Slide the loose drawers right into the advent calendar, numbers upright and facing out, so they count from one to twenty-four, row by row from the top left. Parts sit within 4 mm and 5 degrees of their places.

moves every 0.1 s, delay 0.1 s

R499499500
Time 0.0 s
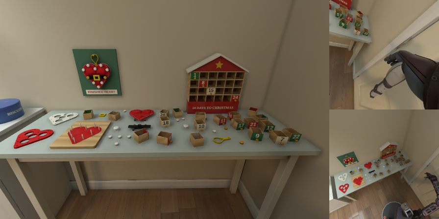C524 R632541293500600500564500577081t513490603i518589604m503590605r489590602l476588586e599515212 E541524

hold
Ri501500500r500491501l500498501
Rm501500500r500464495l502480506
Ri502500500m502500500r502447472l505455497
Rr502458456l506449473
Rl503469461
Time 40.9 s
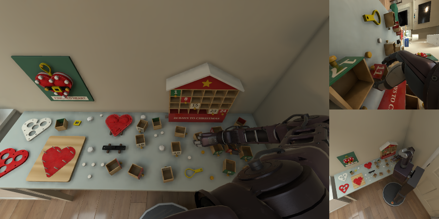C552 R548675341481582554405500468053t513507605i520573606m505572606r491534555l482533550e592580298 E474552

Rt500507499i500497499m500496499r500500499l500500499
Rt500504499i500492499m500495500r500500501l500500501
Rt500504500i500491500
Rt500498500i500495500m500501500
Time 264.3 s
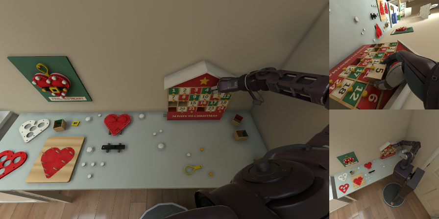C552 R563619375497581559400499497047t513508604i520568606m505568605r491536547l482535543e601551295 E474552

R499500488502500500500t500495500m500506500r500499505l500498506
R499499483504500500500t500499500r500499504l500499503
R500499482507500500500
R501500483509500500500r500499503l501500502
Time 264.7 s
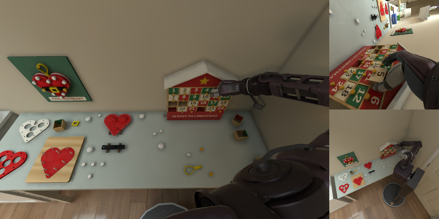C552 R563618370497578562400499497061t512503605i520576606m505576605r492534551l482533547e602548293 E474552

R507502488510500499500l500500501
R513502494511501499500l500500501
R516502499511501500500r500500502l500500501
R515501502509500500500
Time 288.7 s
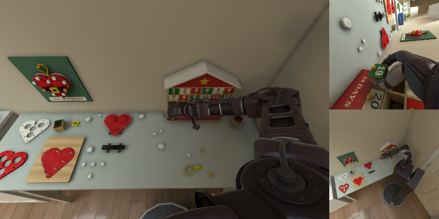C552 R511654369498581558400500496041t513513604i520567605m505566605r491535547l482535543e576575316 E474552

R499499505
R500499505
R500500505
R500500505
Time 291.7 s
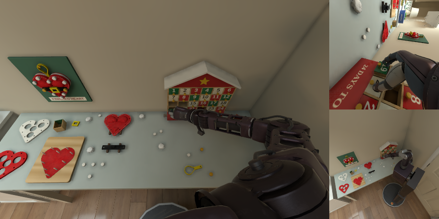C552 R518655372498563577400500497060t513503605i520576606m505576605r491534555l482533550e583589301 E474552

R499499508
R499499505
hold
hold
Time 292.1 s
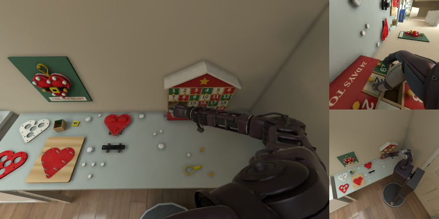C552 R518654375498563577400500497060t513503605i520576606m506575605r491534555l482533550e582589304 E474552

R501500488t500495500i500505500m500506500
R504500475499501500500m500507500
R513500464496506501500
R521499461492512501500m500501500
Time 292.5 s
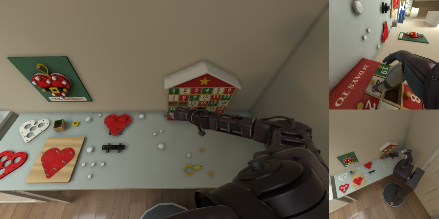C552 R519655368498564577400500498069t513499605i520580606m506581605r491534555l482533550e584589300 E474552

R530499466487518502500
R538500474483522504500
R544501484482524506500
R547501489483525507500e517472495
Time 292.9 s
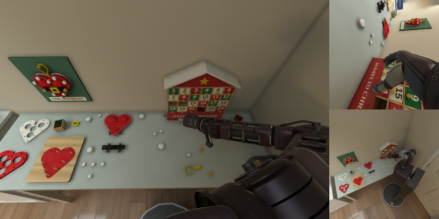C552 R533655356513578561403498524070t513498605i520581606m506581605r491534555l482533550e593583294 E474552

R547500493484526508500
R547500496485527509500
R543501498487527510500
R541501499489527511500
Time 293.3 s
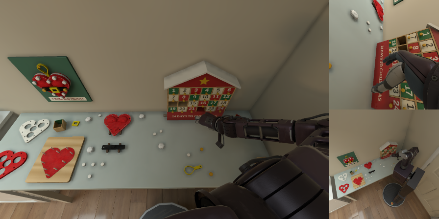C552 R553656353521591536418496558070t513498605i520581606m506581605r491534555l482533550e599572292 E474552

R540501500491527511500
R539501502492528511500
R538501504493529510500
R536500505495529509500
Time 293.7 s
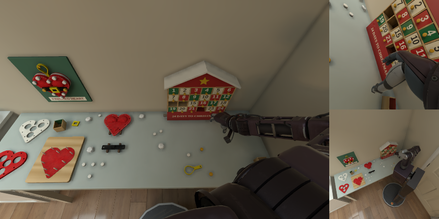C552 R569656353516597516447494585070t513498605i520581606m506581605r491534555l482533550e602566290 E474552

R534500507496530509500
R534501509497530508500
R533501513498531507500
R532500516499531505500
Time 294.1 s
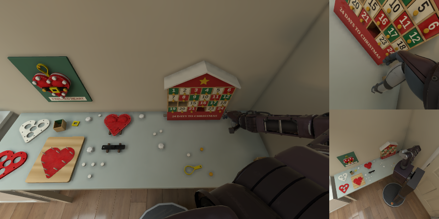C552 R583657356508600506486496599070t513498605i520581606m506581605r491534555l482533550e603565290 E474552

R531500520499531504500
R530501522499530503500
R529502526500531503500
R526503527500530503500
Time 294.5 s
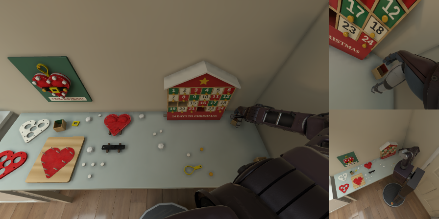C552 R596657364503600502530498595070t513498605i520581606m506581605r491534555l482533550e601570291 E474552

R521505524500527502500
R516508519499522501500
R511510513500513500500
R506511508
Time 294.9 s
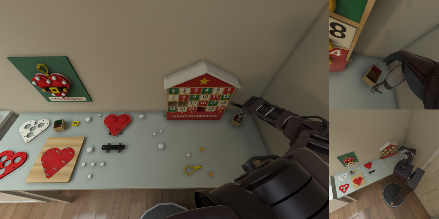C552 R604660373500600500561500579070t513498605i520581606m506581605r491534555l482533550e594582295 E474552

R503510503
R501507501
R500503500
hold
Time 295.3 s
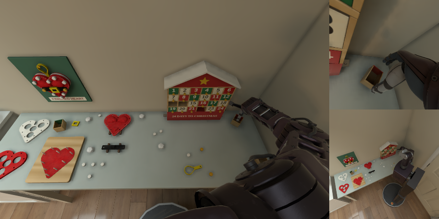C552 R605664375500600500562500578070t513498605i520581606m506581605r491534555l482533550e589587297 E474552

R499499499
hold
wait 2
R499509499499500500500
R499518499
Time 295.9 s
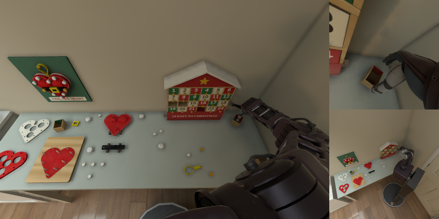C552 R606664375500600501562499578070t513498605i520581606m506581605r491534555l482533550e589587297 E474552

R498523500
R499521500t500504500i500496500m500496500
R499516499i500499500m500498500
R499510499i500497500m500497500
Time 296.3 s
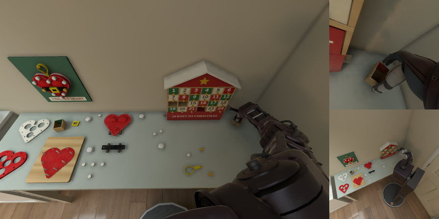C552 R606673375500600499562500578066t513500605i520579606m505579605r491534555l482533550e582593300 E474552

R499504499t500505500i500498500m500497500
Rt500500499m500499500
Rt500506500i500498500m500497500
Rt500504500i500496500m500495500
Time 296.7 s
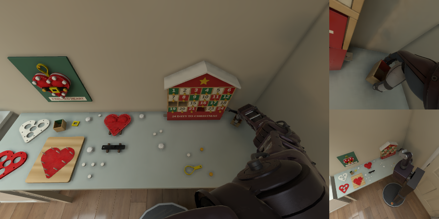C552 R606675375500600500562500578060t513504604i520577606m505577605r491534555l482533550e579595301 E474552

Rt500505500
Rt500504500i500496500m500495500
Rt500499500i500496500m500501500
Rt500503500i500499500m500499500
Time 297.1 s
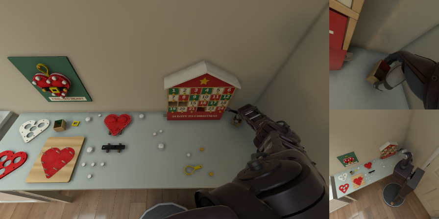C552 R606675375500600500562500578054t513507604i520573606m505573606r491534555l482533550e579595301 E474552

Rt500511499i500497500m500495499r500500499l500500499
Rt501519498i499494500m500491499r500500498l500500498
Rt501519498i499492500m500491499
Rt501519497i499490499m500489498r500500498l501500498
Rr500500498l501500498
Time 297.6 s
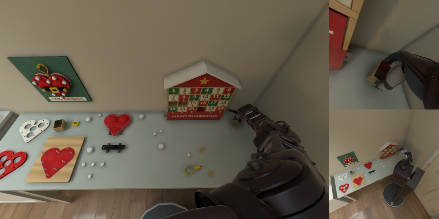C552 R606675375500600500562500578051t513509604i520573606m505573605r491534553l482533548e579594301 E474552

Rr500500498
Rt501519498r500500498l500500498
hold
Rr500500498l500500498
R498496499
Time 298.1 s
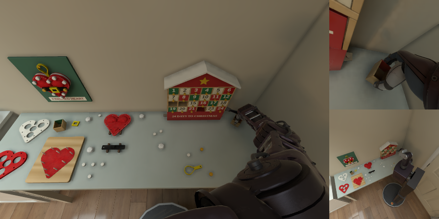C552 R606675375500600500562500578051t513508604i520572605m506572605r492534551l482533545e579594301 E474552

R498489498r500501498l500501498
R498481496500498500500
R497474492500495500500
R494472487500488500500r500501499l500501499e535469483
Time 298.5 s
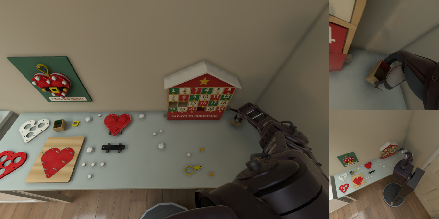C552 R605671375500600500562500579051t513508605i520572605m506572605r492535548l482534543e583592299 E474552

R490475481500479500500
R487482476500472501500
R485490473500470501500
R484495471500470501500
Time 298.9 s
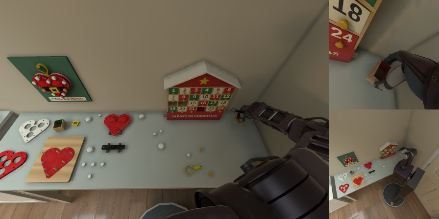C552 R602662369501600500540499592051t513508605i520572605m506572605r492536548l482535542e597578292 E474552

R484498471500470501500
R484499471500470501500
R485500472500470501500
R486500473500470501500
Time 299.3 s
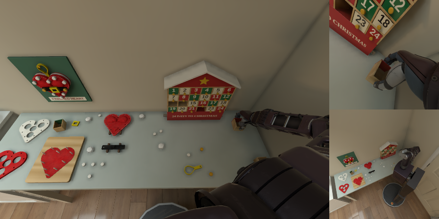C552 R596661358500600501499499600051t513508605i520572605m506572605r492536548l482535542e602568289 E474552

R487499474500470500500
R487498474500470500500
R487498474500470500500
R487499474499470500500
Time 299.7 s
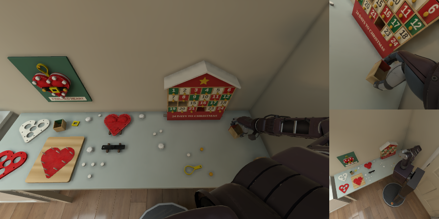C552 R591661348499600501458499591051t513508605i520572605m506572605r492536548l482535542e603563289 E474552

R488499475499471500500
R488499476500471500500
R488499475500470500500
R487498475500470500500
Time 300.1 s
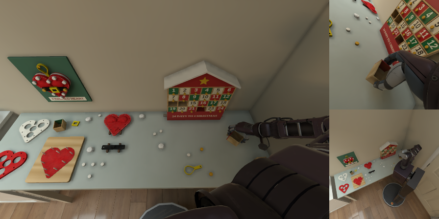C552 R587661338499600500425499566051t513508605i520572605m506572605r492536548l482535542e603561290 E474552

R487498474499470500500
R487499473499471500500
R487500472500471500500
R486502472500470500500
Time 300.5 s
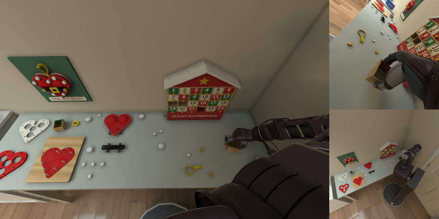C552 R582661328499600500405500530051t513508605i520572605m506572605r492536548l482535542e603560291 E474552

R487507473500470499500
R489514477500474499500
R491521481500481500500
R493524488500489500500
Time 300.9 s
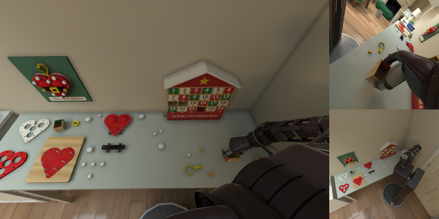C552 R577664317500600500400500490051t513508605i520572605m506572605r492536548l482535542e603563290 E474552

R496524493
R498519497
R499512498
R499506499
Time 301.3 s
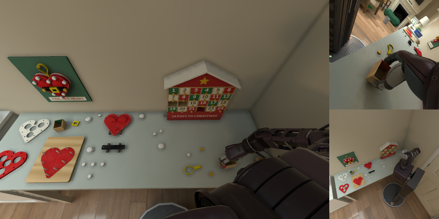C552 R576673314500600500402500480051t513508605i520572605m506572605r492536548l482535542e602574286 E474552

hold
hold
hold
R499499501t500510499i500496500m499495499
Rt501500500i500499500m500499500
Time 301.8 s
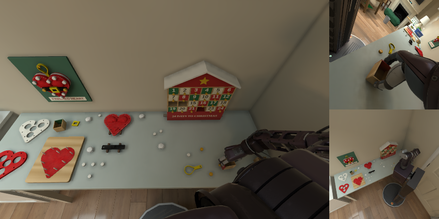C552 R576675313500600500402500481051t513508605i520572605m506572605r492536548l482535542e601575286 E474552

R499499501t500498500i500502500m500502500
Rt500496500i500504500m500504500
R499498500t500490500i500510500m500510500r500500501l500500501
R499497500t500491500i500507500m500508500r500499504l500498504
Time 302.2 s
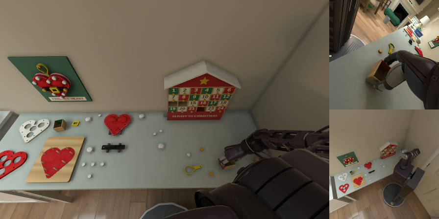C552 R576675314500600500402500481056t513505605i520574605m505574605r492536548l482535542e601575286 E474552

R499493500t500495500i500503500m500504500r500499503l500499503
R499489500r500498503l501499505
R499486500m500499500r500498503
R499487499t500501500l501499503
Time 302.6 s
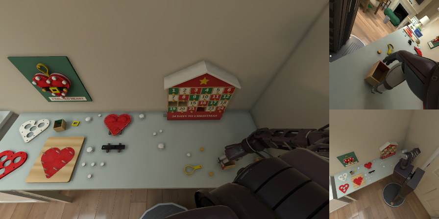C552 R576672314500600500402500481071t513497605i520581605m505581605r492534551l482533546e602573287 E474552

R499491500r500500502
R499496500l500500501
Rr500500501
Rr500500501
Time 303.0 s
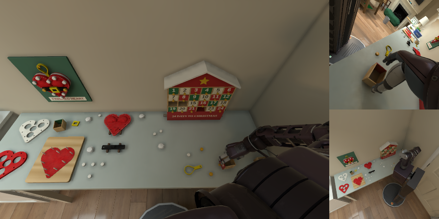C552 R576669314500600500402500481070t513498605i520581605m505581605r492533554l482533550e603568288 E474552

hold
R497495500500501500500t500505500i500495500m500495500r500501501
R492487501501502500500
R485483502502506500500t500501500i500499500m500499500
R476484502505511501500t500507500i500496500m500496500r500500499
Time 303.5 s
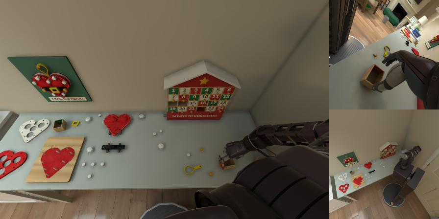C552 R574666314500600501402500483061t513502605i520576605m505576605r492534555l482533550e603566289 E474552

R469488503507517501500t500503500i500498500m500498500r499500500
R462492504508520500500t500509500i500494500m500495500r500500499l500500499
R460495505508520500500t499497500i500501500m500501500r500500501l500500501
R464497504507519500500l500500501
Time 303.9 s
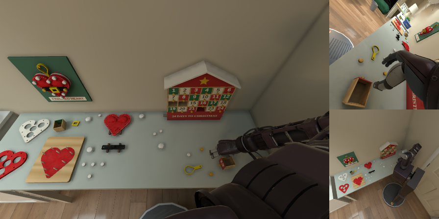C552 R561662316501599510400500506052t513508605i520573605m505573605r492534555l482533549e603558292 E474552

R468498502507520499500
R471498501508522497500e512540447
R476497501509525496500
R480496502511528496500
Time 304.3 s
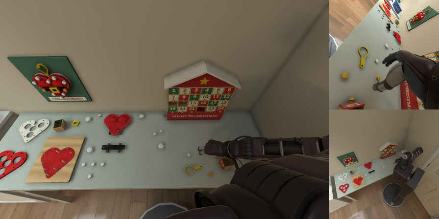C552 R549661317508598519406501534060t512503605i520575605m505575605r492534556l482533550e606567280 E474552

R488496501510529494500
R496497500509529493500
R505498498508529492500
R514499496508529492500
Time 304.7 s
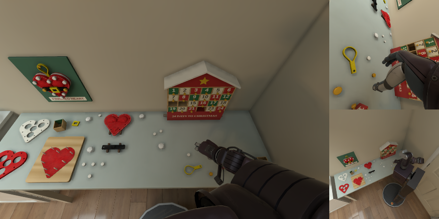C552 R546659318524594525427501568060t512503605i520575605m505575605r492534556l482533550e601590254 E474552

R525498494507529490500
R537499493506529490500
R541501492505527490500
R538505493504524491500
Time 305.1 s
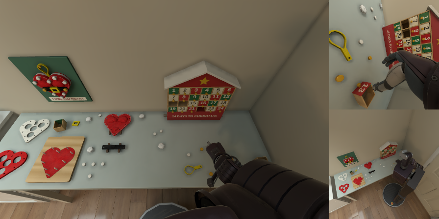C552 R559658315545587520460500592060t512503605i520575605m505575605r492534556l482533550e587602234 E474552

R529509495502518492500
R520513497501510495500
R511513499
R505510499500501499500
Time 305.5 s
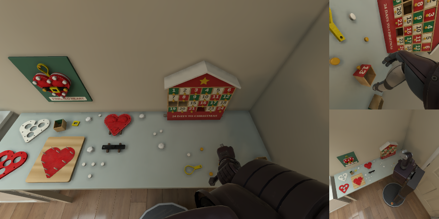C552 R570662313556582511480500598060t512503605i520575605m505575605r492534556l482533550e579606227 E474552

R501506500
hold
hold
hold
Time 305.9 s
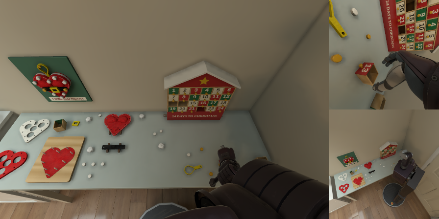C552 R571664313556582511481500598060t512503605i520575605m505575605r492534556l482533550e578607227 E474552

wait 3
R498500501
hold
hold
R499500501
hold
hold
R499510500e500502503
R499520500
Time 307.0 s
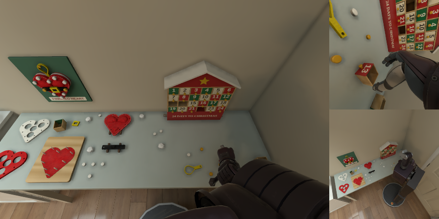C552 R571664313556582511481500598060t512503605i520575605m505575605r492534556l482533550e578607227 E474552

R499524501
R498521501t500503500i500496500m500496500
R498516500
R499511500t500503500m500497500
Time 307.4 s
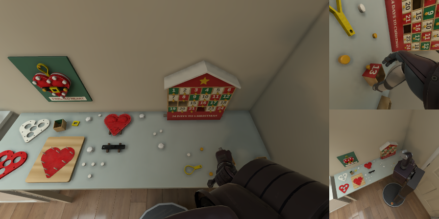C552 R571672313556582511481500598059t512503605i520574605m505575605r492534556l482533550e575609229 E474552

R499506500t500504500i500498500m500498500r500500499l500500499
Rt500501500i501500500m500499500
Rt500505500i500497500m500497500
Rt500503500i500495500m500495500
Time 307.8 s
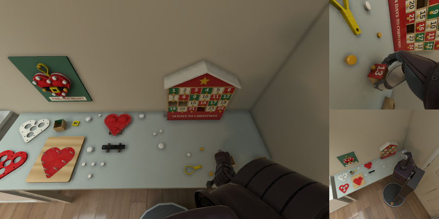C552 R571675313556582511481500598051t512507605i520571605m505571605r492534555l482533550e574611229 E474552

Rt500503500i500495500m500495500r500500501
Rt500504500i500495500m500495500
Rt500500499i500499500m500499500
Rt501507499i499497499m500498499r500500499
